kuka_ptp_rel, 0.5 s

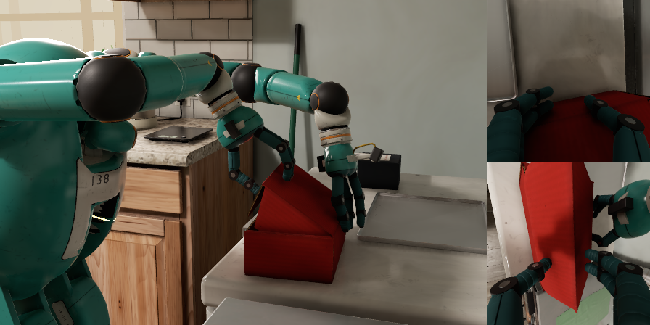R joints 101 45 -72 115 62 -89 89, 502 -30 154, 54 3 -84, 84 4 54, 49, tips 0 -34 145, 12 32 147, -12 32 147. L joints 96 32 -71 60 -94 70 -49, 643 19 71, 23 -23 -95, -15 -97 20, 46, tips 0 32 146, 12 -31 146, -12 -31 146. Torso joints 461. Base. Camera 774 -1059 435, -29 93 -23, 95 30 -1

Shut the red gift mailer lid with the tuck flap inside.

R: PTP_REL {A1 -0.47, A2 -0.66, A3 0.17, A4 -3.69, A5 1.50, A6 1.30, A7 -2.90}
R: GRIP(28.6)
R: SET_thumb({thumb_x 0.0, thumb_y 3.6, thumb_z -1.0})
R: SET_index({index_x 0.0, index_y -2.0, index_z -0.9})
R: SET_middle({middle_x 0.0, middle_y -2.0, middle_z -0.9})
L: GRIP(47.2)
L: SET_thumb({thumb_x 0.0, thumb_y 1.1, thumb_z -0.5})
